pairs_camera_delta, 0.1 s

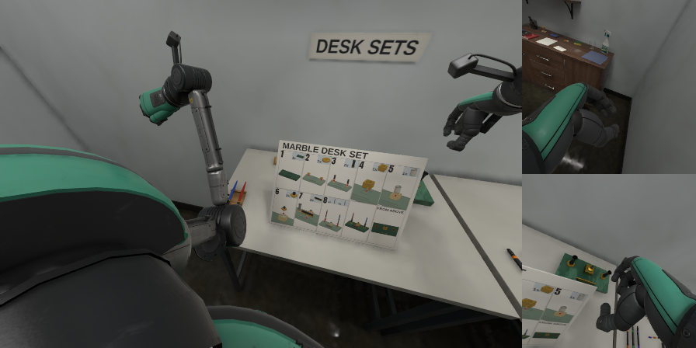R 448 -76 420, 2 73 68, 50 -60 63, 26, tips 16 18 107, 16 76 108, 6 43 75, -10 40 66, -22 39 60. L -296 -195 533, -25 -2 97, 94 -24 23, 18, tips 15 -30 124, 24 -63 126, 6 -63 125, -10 -40 66, -21 -40 59. Base. Head 35 42. Camera 574, -2 -73 -69

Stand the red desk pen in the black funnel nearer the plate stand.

R: position x=+1 y=+0 z=+0 grip=+1 thumb thumb_x=+0 thumb_y=+0 thumb_z=+0 index index_x=+0 index_y=+0 index_z=+0 middle middle_x=+0 middle_y=+0 middle_z=-1 ring ring_x=+0 ring_y=+0 ring_z=+0 little little_x=+0 little_y=+0 little_z=+0 | L: position x=+6 y=+1 z=+4 rotation rx=-1.5 ry=+1.5 rz=+2.8 grip=+4 thumb thumb_x=+0 thumb_y=+3 thumb_z=+0 index index_x=+0 index_y=-3 index_z=+0 middle middle_x=+1 middle_y=-3 middle_z=+0 little little_x=+0 little_y=+0 little_z=+0 | head pan=+0.0 tilt=-0.1
